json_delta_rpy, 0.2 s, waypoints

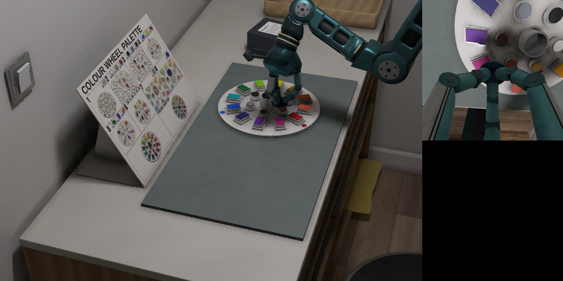R 484 7 98, 4 -3 -100, -38 -92 1, 11, tips 0 -13 152, 12 7 152, -12 7 152. Base. Camera 104 1583 1121, 28 -76 -58, -94 -33 -3

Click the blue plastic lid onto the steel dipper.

{"arm": {"position": {"x": 27.9, "y": -38.9, "z": 1.1}, "rotation": {"roll": 0.5, "pitch": 0.7, "yaw": -0.8}, "grip": 0.00, "thumb": {"thumb_x": 0.0, "thumb_y": 8.3, "thumb_z": -4.1}, "index": {"index_x": -10.2, "index_y": -5.5, "index_z": -5.7}, "middle": {"middle_x": 11.0, "middle_y": -6.4, "middle_z": -6.1}}}
